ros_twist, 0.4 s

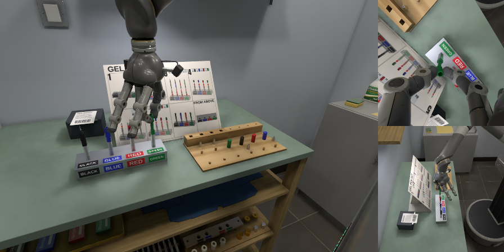R 644 -39 157, 3 -4 -100, -49 87 -5, 7, tips 0 -18 175, 30 125 157, 0 12 179, -30 125 157. Camera 169 194 389, 69 -56 -46, -61 -79 3

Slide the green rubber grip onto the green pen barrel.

twist: {linear: {x: 0.004, y: -0.007, z: -0.022}, angular: {x: 0.35, y: 0.19, z: 0.01}}
gripper: {position: 0.000}
thumb: {thumb_x: 0.000, thumb_y: 0.000, thumb_z: 0.000}
index: {index_x: 0.000, index_y: 0.000, index_z: 0.000}
middle: {middle_x: 0.000, middle_y: 0.000, middle_z: 0.000}
ring: {ring_x: 0.000, ring_y: 0.000, ring_z: 0.000}
